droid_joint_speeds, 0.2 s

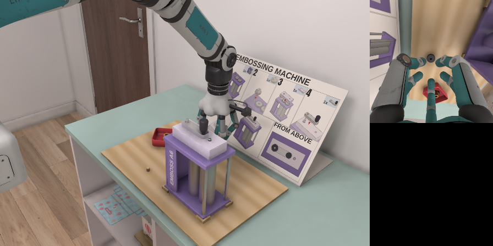R joints -3 72 60 0 48 -130, 732 33 98, -1 0 -100, -68 73 1, 43, tips 0 -32 147, 27 -9 146, 17 23 146, -17 23 146, -27 -9 146. Torso joints 858. Base. Camera 74 -512 653, 60 61 -52, 72 -69 1

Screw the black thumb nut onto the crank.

[0.00, 0.22, -0.18, 0.01, -0.05, -0.39, 0.85, 0.000, 0.018, -0.008, -0.023, 0.008, -0.010, -0.013, -0.020, -0.010, 0.013, -0.018, -0.010, 0.021, 0.008, -0.010, 0.000, 0.000, 0.000, 0.00]
